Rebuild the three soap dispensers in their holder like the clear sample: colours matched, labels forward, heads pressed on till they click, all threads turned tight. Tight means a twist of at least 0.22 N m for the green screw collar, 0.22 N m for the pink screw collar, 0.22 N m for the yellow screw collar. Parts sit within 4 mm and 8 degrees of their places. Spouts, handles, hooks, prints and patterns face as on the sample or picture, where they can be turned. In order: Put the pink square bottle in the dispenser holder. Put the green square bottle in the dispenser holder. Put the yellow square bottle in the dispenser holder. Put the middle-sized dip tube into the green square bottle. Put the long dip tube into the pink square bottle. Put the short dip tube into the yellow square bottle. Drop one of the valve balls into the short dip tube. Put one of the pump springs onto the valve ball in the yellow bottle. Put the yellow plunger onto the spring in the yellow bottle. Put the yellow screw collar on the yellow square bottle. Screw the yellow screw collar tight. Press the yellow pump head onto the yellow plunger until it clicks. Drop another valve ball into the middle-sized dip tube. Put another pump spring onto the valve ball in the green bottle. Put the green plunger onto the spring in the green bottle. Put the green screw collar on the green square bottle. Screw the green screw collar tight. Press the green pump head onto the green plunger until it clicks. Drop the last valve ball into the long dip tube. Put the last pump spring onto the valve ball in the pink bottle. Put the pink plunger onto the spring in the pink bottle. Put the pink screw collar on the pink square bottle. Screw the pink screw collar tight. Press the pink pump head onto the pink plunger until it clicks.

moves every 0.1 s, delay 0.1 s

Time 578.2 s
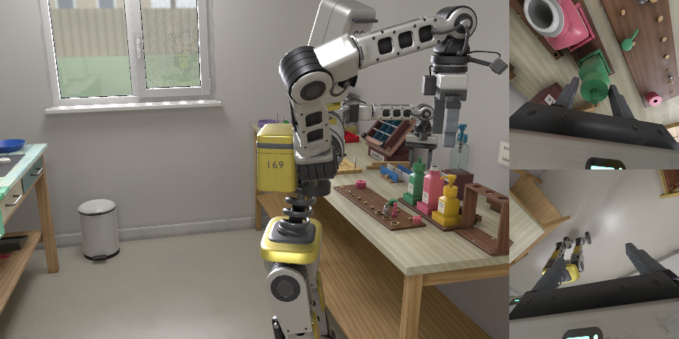C516 R590551480500600501481501402110e521518476 L659630698500600500408500540055e587575701

L500499500500444500500
L500500500500444500500
L500500500500444500500
L500500500500445500500
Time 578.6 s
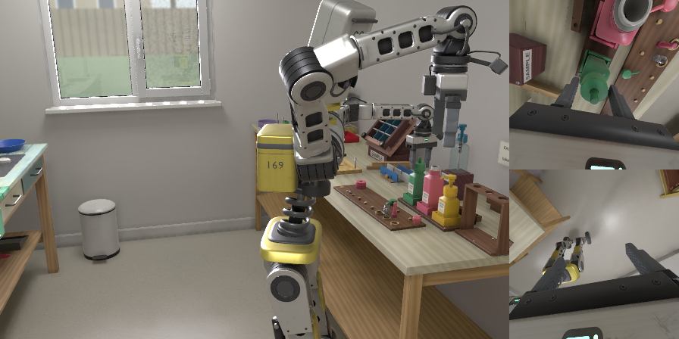C516 R590551480500600501481501402110e522518476 L659630698500600500409500458055e587574701

L500500500500453500500
L500500500500464500500
L500500500500480500500
L500500500500493500500
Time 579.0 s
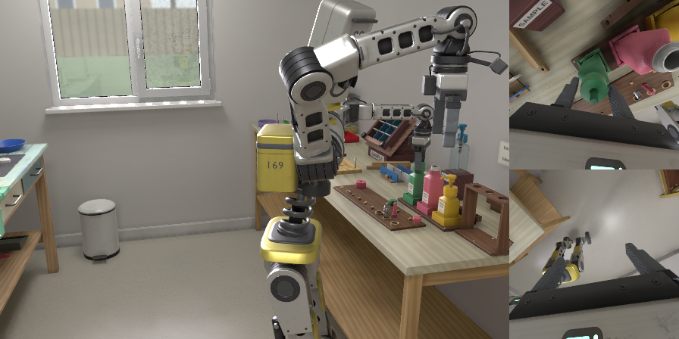C516 R590551480500600501481501402110e522518476 L659630698500600500451500413055e587574701

hold
hold
L500500500500514500487
L500500500500530500500
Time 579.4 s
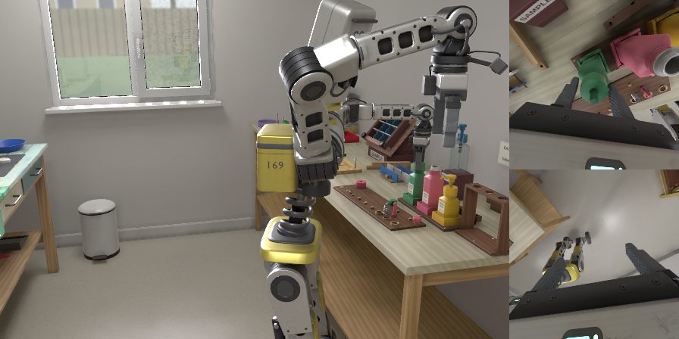C516 R590551480500600501481501402110e522518476 L659630698500600500451500413055e587574701

L500500500500543500500
L500500500500551500500
L500501500500555500500
L500501500500556500496
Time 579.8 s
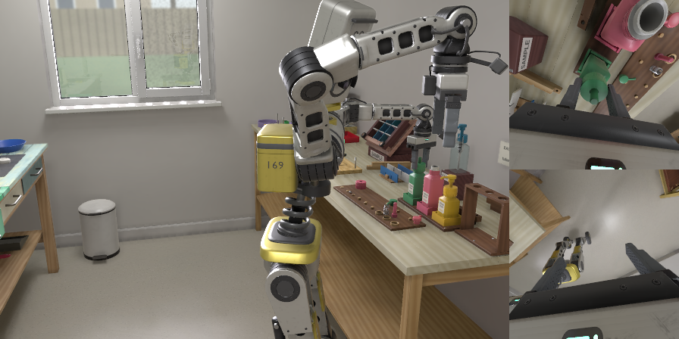C516 R590551480500600501481501402110e522518476 L659630698500600500408500462045e587574701

Re500501500 L500501500500556500500e501497500
L500501500500556500500
L500501500500556500500
L500501500500556500500
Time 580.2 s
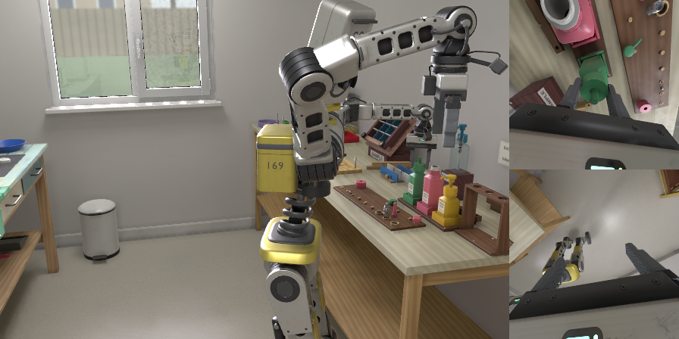C516 R590551480500600501481501402110e522518476 L659630698500600500410500543045e587574701

L501501500500556500500
L501501500500557500500
L501501500500557500500
L501501500500556500500
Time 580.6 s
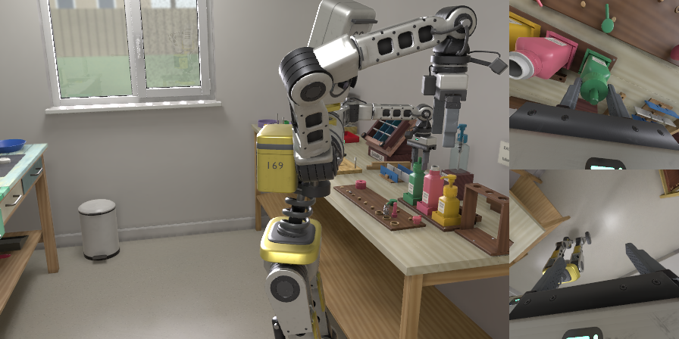C516 R590551480500600501481501402110e522518476 L659630698500600500472500596045e587574701

L501501500500556500500
L501501500500556499500
L501501500500556499500
Re500501500 L500501500500556500500e500497500
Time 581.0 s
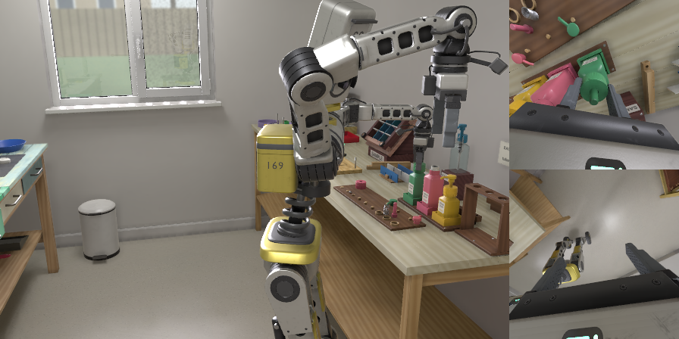C516 R590551480500600501481501402110e522518476 L659630698500600500552500585045e587575701

L500501500500556500500
L500501499500556500500
L500501499500556500500
L501501500500556500500
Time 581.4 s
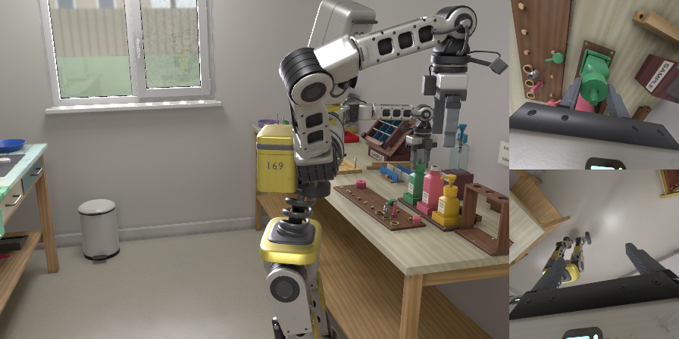C516 R590551480500600501481501402110e522519476 L659630698500600500598500519045e587574701

L501501500500556500500
L500501500500556500500
L500501500500557500500
L500501500499555500500
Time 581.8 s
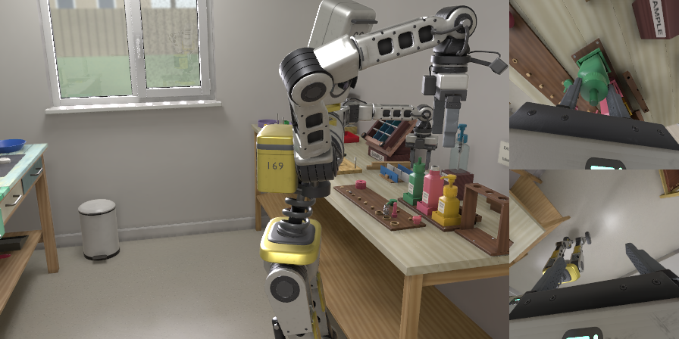C516 R590551480500600501481501402110e522519476 L659631698500600500580500440045e587574701

L500501500499547500500
L500501499500536500500
L500501499500521500500
hold
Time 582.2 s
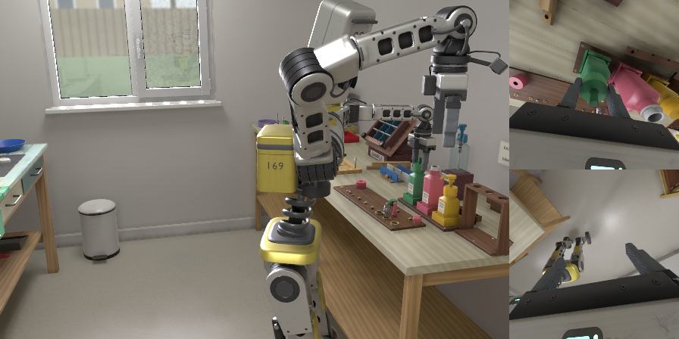C516 R590551480500600501481501402110e522519476 L659631698500600500529500404045e587575701

hold
hold
Re500501500 L500501500500486500510e499496500
L500501500500470500500
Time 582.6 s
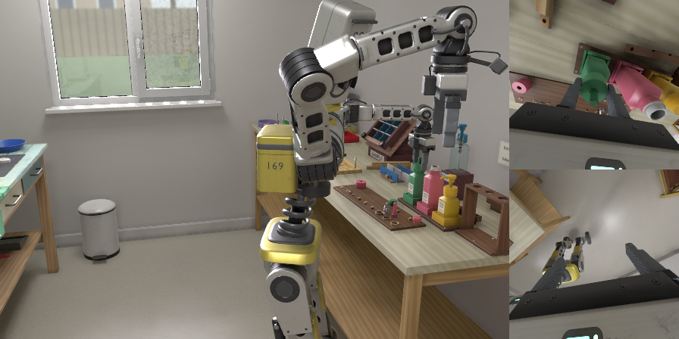C516 R590551480500600501481501402110e522519476 L659631698500600500528500404046e587575701

L501500500499456499500
L500500500499448500500
L500500500500444500500
L500500500500443500500
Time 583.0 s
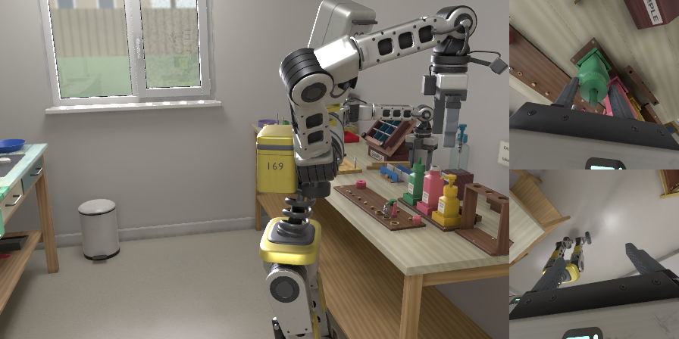C516 R590551481500600501481501402110e522519476 L659631698500600499582500443055e587574701

L500500500500443500500
L500499501500443500500
L500499500500444500500
L500500500500444500500
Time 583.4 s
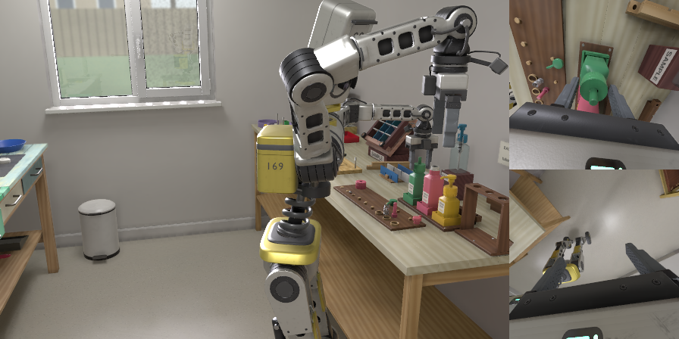C516 R590551480500600501481501402110e522519476 L659631698500600500597500524055e587574701

L500501500500443500500
Re500500500 L500500500500443500500e500497500
L500500500500443500500
L500500500500443500500
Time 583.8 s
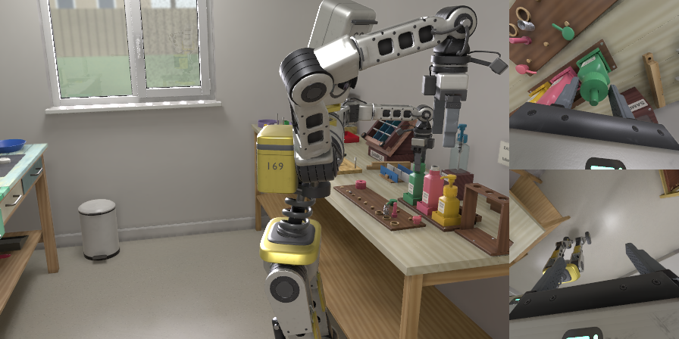C516 R590551481500600501481501402110e522519476 L659631698500600500547500589055e587574701

L500500500500444500500
L500500500500445500500
L500500500500453500500
L500500500500463500500
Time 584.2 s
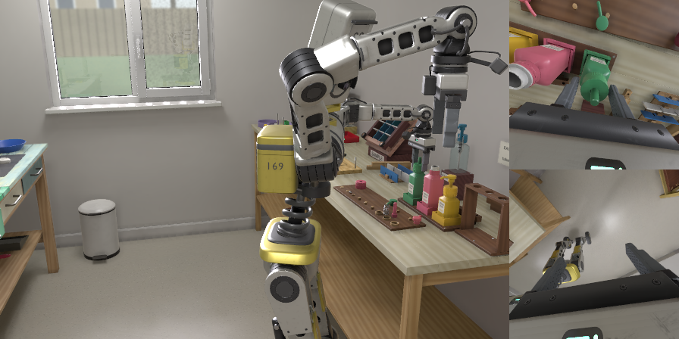C516 R590551480500600501481501402110e522519476 L659631698500600500467500594055e587574701

L500500500500479500500
hold
hold
L500500500500514500487
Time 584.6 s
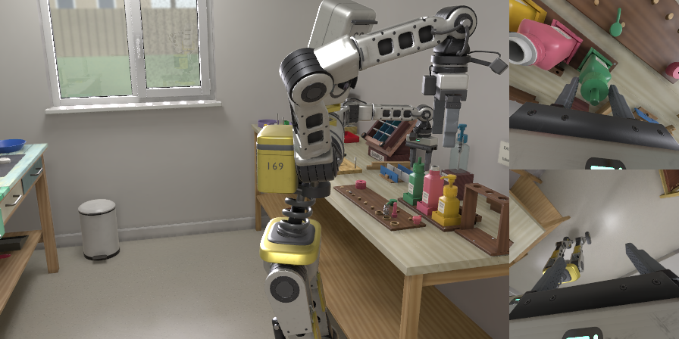C516 R590551480500600501481501402110e522519476 L659631698500600500444500583055e587574701

L500500500500529500500
L500500500500542500500
L500500500500550500500
L500500500500554500500e500497500
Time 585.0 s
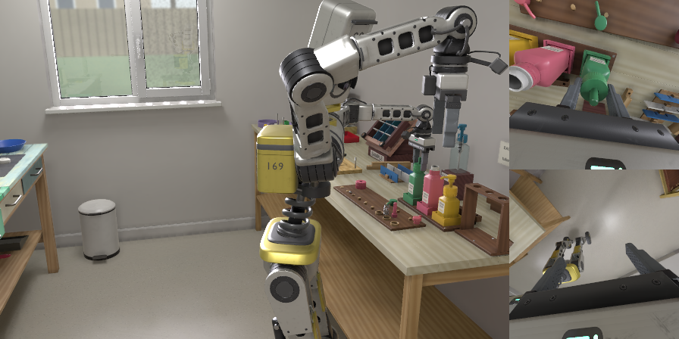C516 R590551480500600501481501402110e522519476 L659631698500600500488500599045e587575701

L500500500500555500496
L500500500500555500500
L500500500501555499500
L500500500500555499500
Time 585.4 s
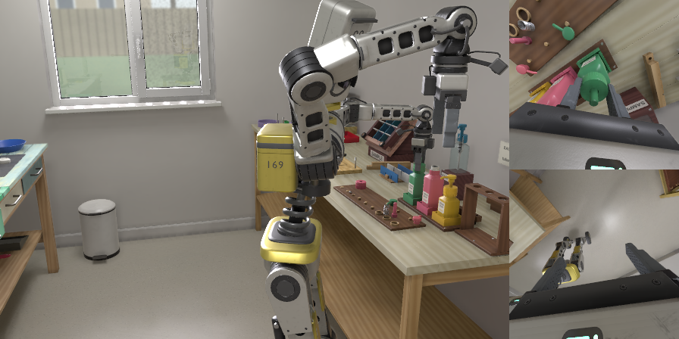C516 R590551480500600501481501402110e522518476 L659631698500600500564500577044e587574701

L500500500500555500500
L501500500500555500500
L501500500500555499500
L500500500500556499500
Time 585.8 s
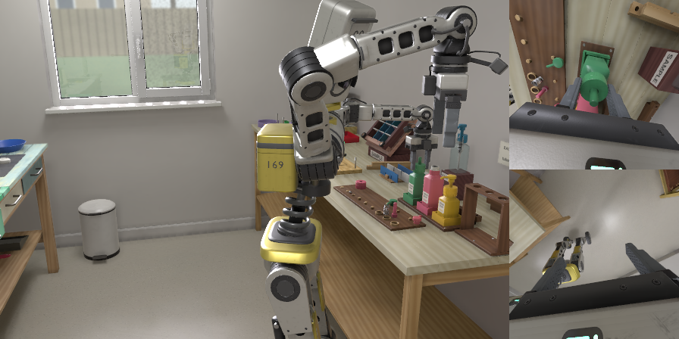C516 R590551480500600501481501402110e522518476 L659631698500600500600500507046e587574701

L500500500500555500500
L501500500500547500500
L500500500500537499500
L500501500500522499500
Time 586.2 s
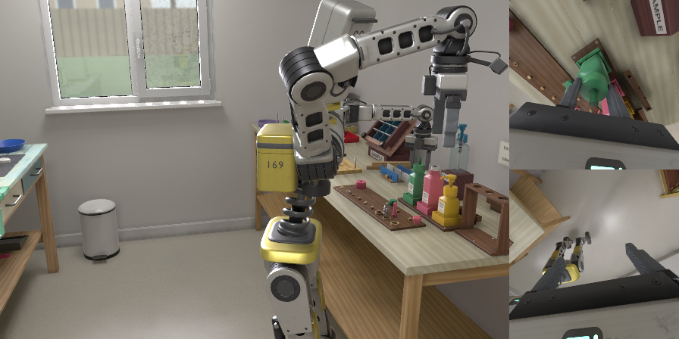C516 R590551480500600501481501402110e522518476 L659631698500600499580500440046e587575701

L500501500500509500500
hold
hold
L500501499500506500505
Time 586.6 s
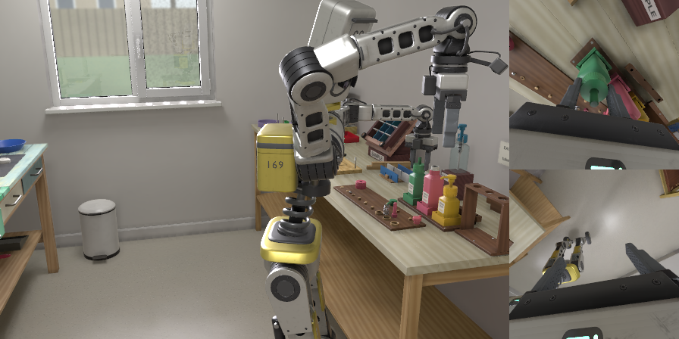C516 R590551480500600501481501402110e522518476 L659631698500600500571500430045e587575701

L500501499500512500500
L500500500500515500500
L501501501500514500500
L501501500500509500500
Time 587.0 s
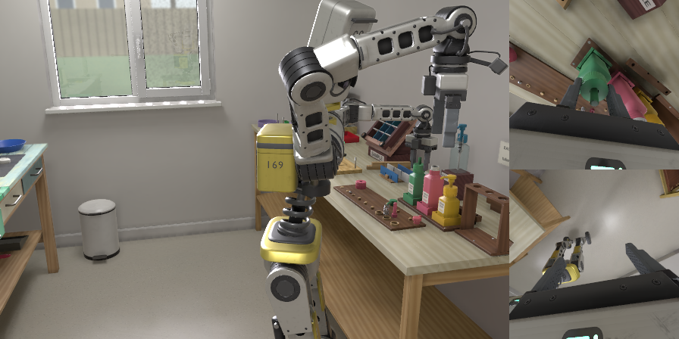C516 R590551480500600501481501402110e522518476 L659631698500600500560500420045e587575701

hold
hold
L500501499500502500511
hold
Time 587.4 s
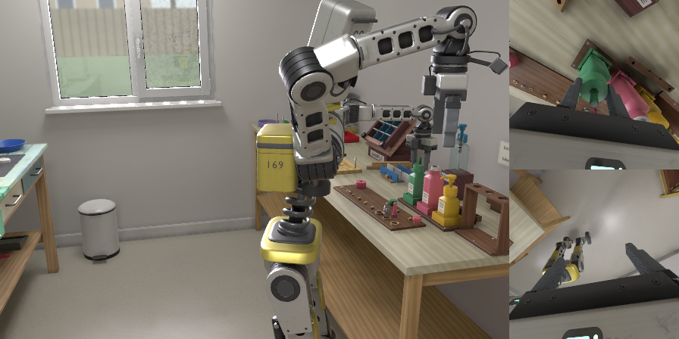C516 R590551480500600501481501402110e522518476 L659631698500600500557500418050e587575701

L500498500
L500491501
L500482501
L500473500
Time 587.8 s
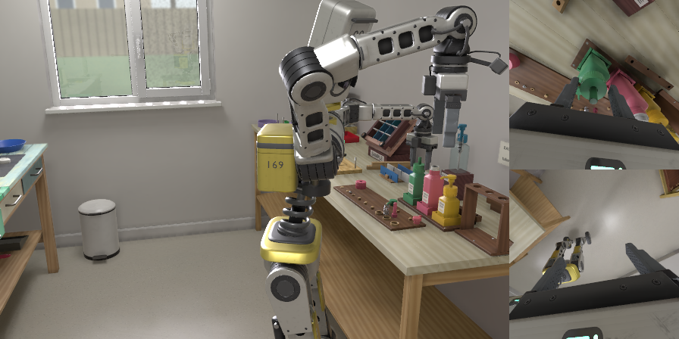C516 R590551481500600501481501402110e522518476 L659629698500600500556500417055e587575701

L499468499
L492477497500499500500
L483490495500497500500
L473507493500495500500
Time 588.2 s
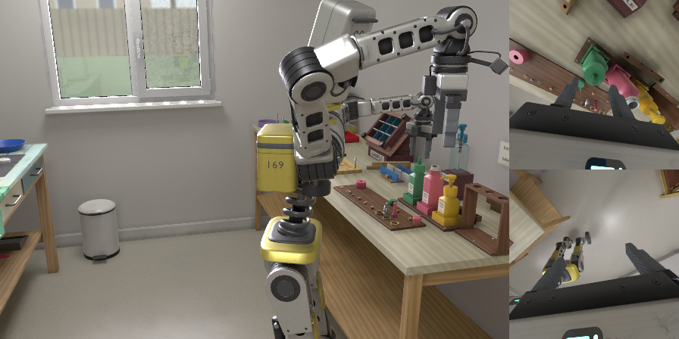C516 R590551480500600501481501402110e522518476 L657618697500600500557500418055e586573701

L466520490500494500500
L465530489500493501500
L468535490500493500500
L474540492499493500500
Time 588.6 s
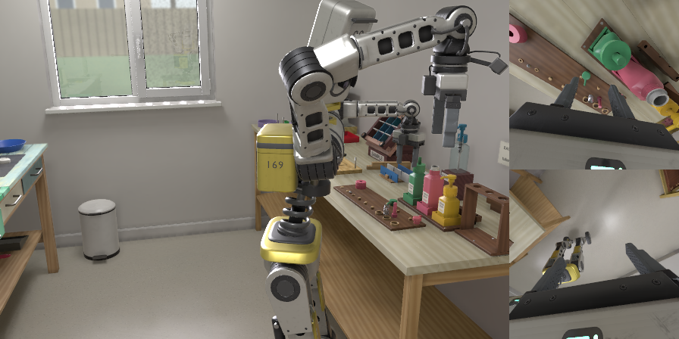C516 R590551480500600501481501402110e522518476 L643628693500600500564500423055e574573706

L479543494499493500500
L484545495500493500500
L489543497500493500500
L494535498500494500500
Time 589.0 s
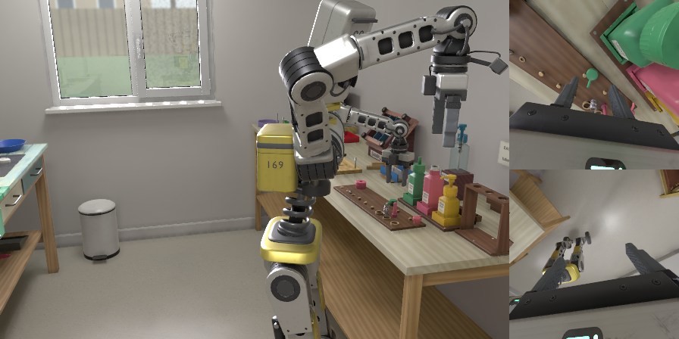C516 R590551480500600501481501402110e522518476 L635646690500600500572500431055e567572707

L498524499500496500500
L500512500
hold
hold
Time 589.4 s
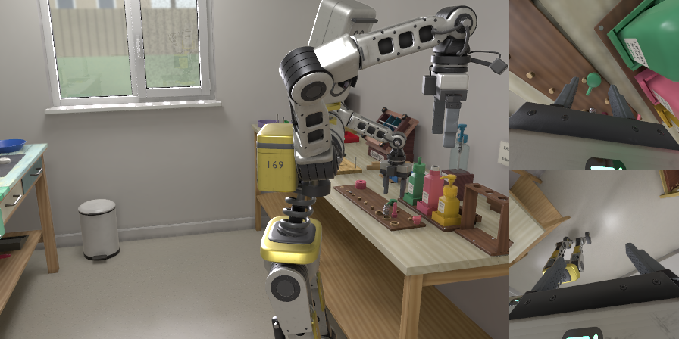C516 R590551480500600501481501402110e522518476 L634655690500600500575500434055e569573707

hold
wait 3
L500509500500500500491
L499518500
L499519499
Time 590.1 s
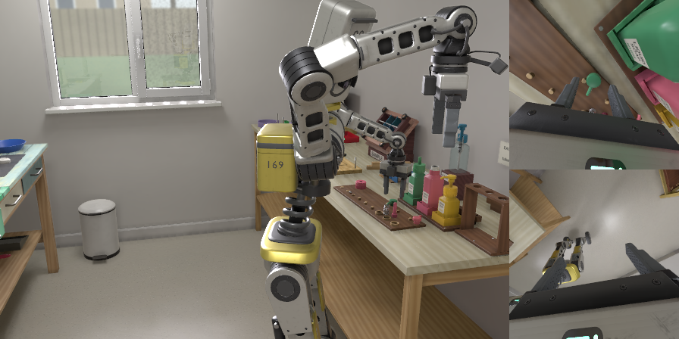C516 R590551480500600501481501402110e522518476 L634656690500600500575500434046e569573707

L500514500
L500507500
L500502500
hold
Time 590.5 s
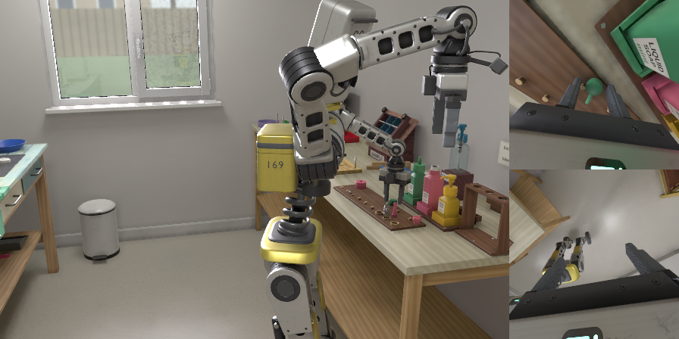C516 R590551480500600501481501402110e522518476 L633663690500600500575500434046e571574706

L500500500
L500500500500500500477
hold
hold
hold
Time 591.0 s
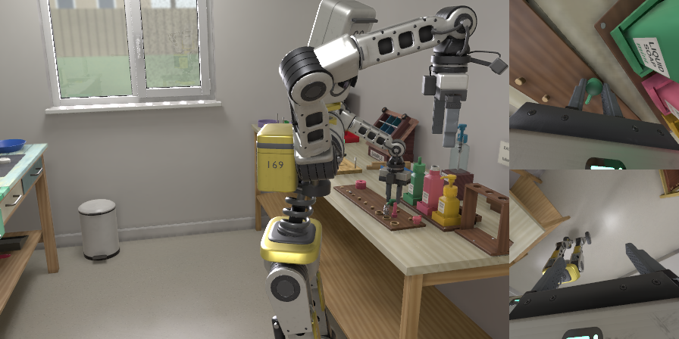C516 R590551480500600501481501402110e522518476 L633663690500600500575500434028e571574706

L500500500500500500493
L500500500500500500504
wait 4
L500491500500501500500
L500479500500502500500
L502465500500506500500
L504455501500510500500
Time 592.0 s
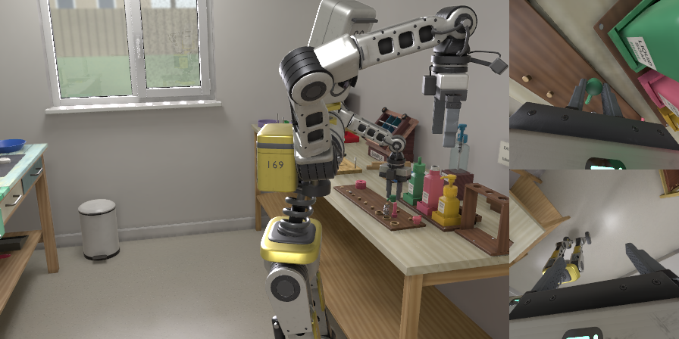C516 R590551481500600501481501402110e522518476 L633657690500600500574500432028e570573707

L506451502500512501500
L510450503500513501500
L515451505500513500500
L519454506500513500500
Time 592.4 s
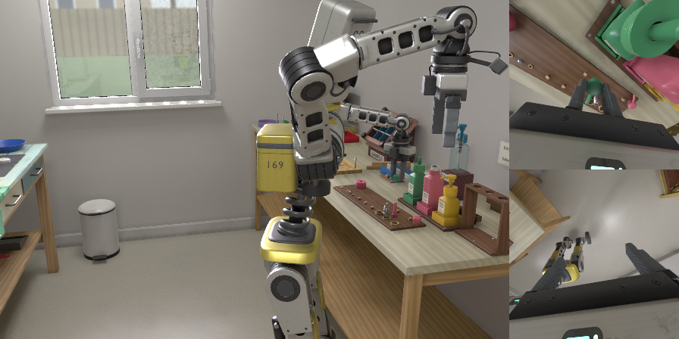C516 R590551480500600501481501402110e522518476 L637635691500600500560500420028e567572707

L524457507500513500500
L529460509500513500500
Re500500500 L534467511500512500500e535500490
L536476511500511500500
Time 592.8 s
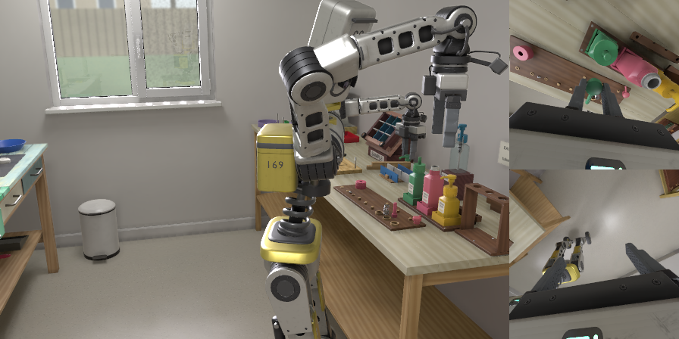C516 R590551480500600501481501402110e522518476 L648617694500600499543499410028e576573705

L530489509501509500500
L519502506501506500500
L509505503
hold
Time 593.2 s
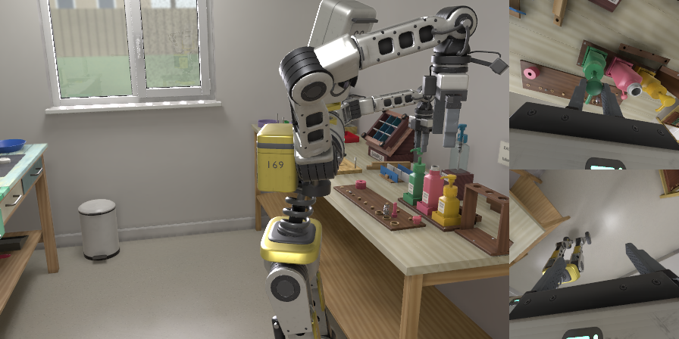C516 R590551480500600501481501402110e522518476 L659613698499600500532500405028e588572701

L500501500
hold
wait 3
L500505500500501500500
L500510501500502500500
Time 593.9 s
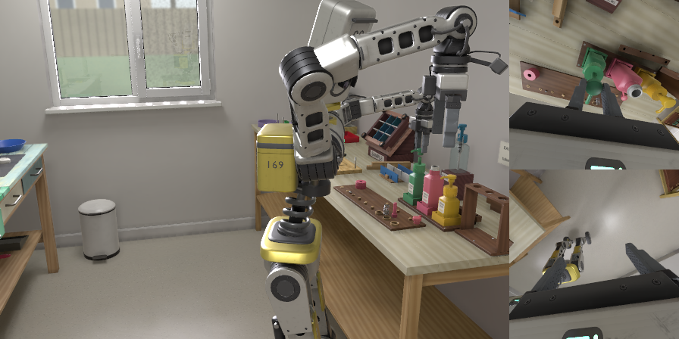C516 R590551480500600501481501402110e522518476 L659614698500600500533500405028e588572700

L500512501
L500511500
L500513500
L500517501
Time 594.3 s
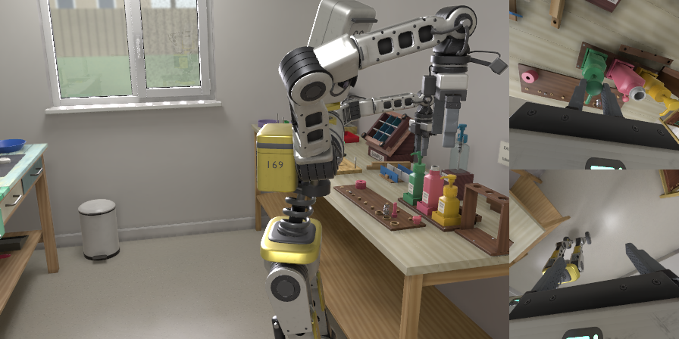C516 R590551480500600501481501402110e522518476 L659617698500600500531500405028e588573701

L500518501
L500521501
L500519502
L500518502
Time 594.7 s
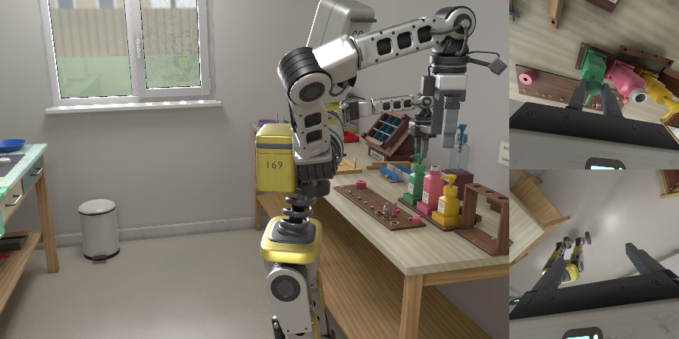C516 R589551480500600501481501402110e522518476 L659619698502600500531499405028e588573701

hold
hold
L499509502
L499502502
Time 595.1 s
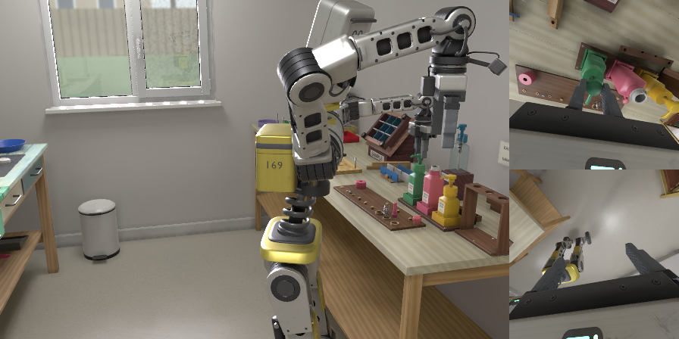C516 R589551480501600501481501402110e522518476 L659619698502600500531499405028e588573701

L500501502
hold
hold
hold
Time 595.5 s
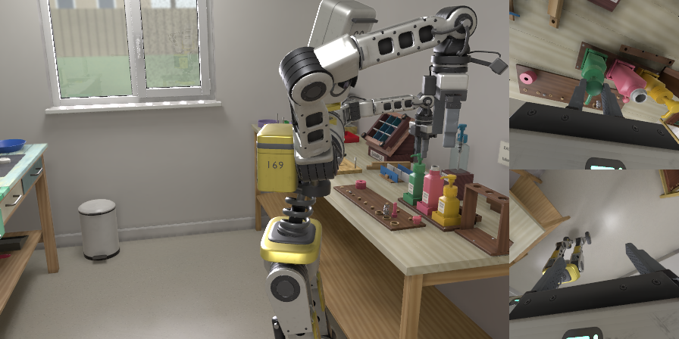C516 R590551480500600501481501402110e522518476 L659619698500600499531499405028e588573701

L500501500500500500528
hold
hold
hold
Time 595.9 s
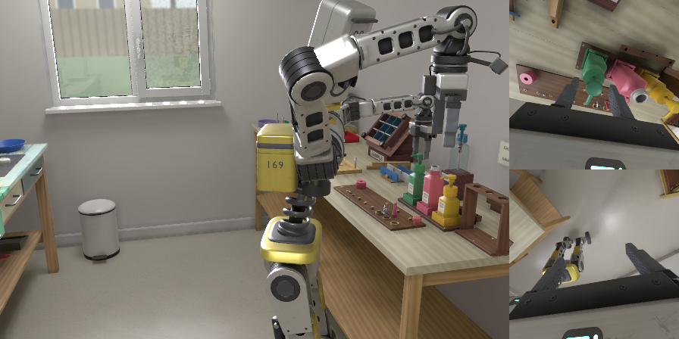C516 R590551481500600501481501402110e522518476 L659619698500600500531499405056e588573701

L500498500
L500490500
L501482497
L503478484
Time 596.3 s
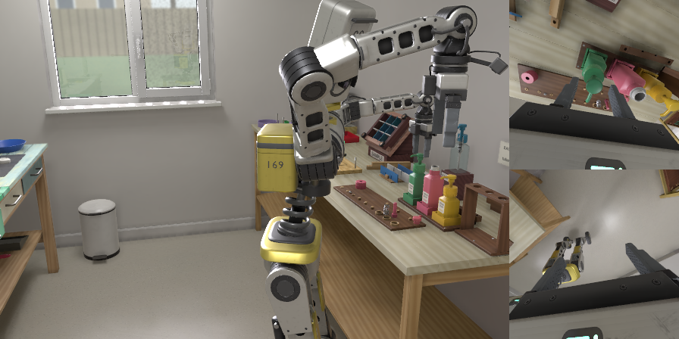C516 R590551481500600501481501402110e522518476 L659616698500600500531500405056e588573701

L506479470
L509485458
L510493451
L511500448
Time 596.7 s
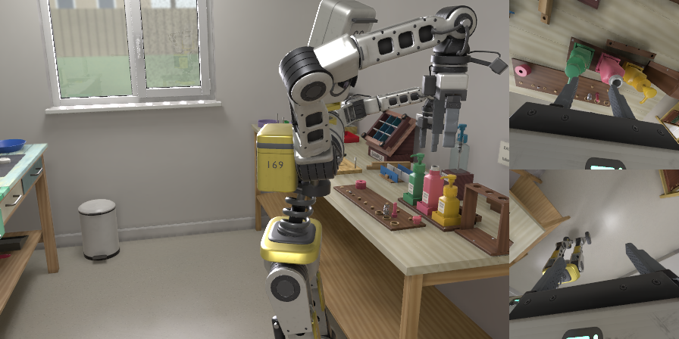C516 R590551480500600501481501402110e522518476 L662608684500600500531500405056e593572698

L511505449e521498485
L511509449
L510513450
L509520453
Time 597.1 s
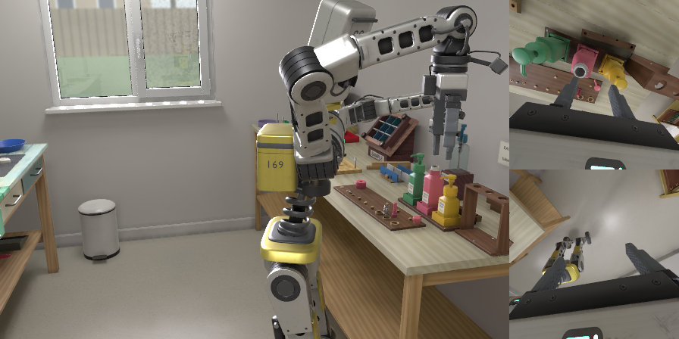C516 R590551480500600501481501402110e522518476 L667611661500600500531500405056e602571692

L508526459
L505534474
L503539489500500500500
L501538498
